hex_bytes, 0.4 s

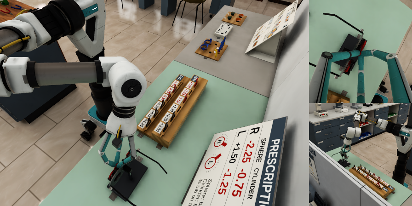R -106 553 195, -17 92 -34, -85 4 52, 1, tips 0 -8 199, 5 4 198, -5 4 198. Base. Camera 1542, 2 78 63, 100 -3 0

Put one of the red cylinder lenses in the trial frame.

800800800800800800F2D80074F8338BF881846750875843800800800
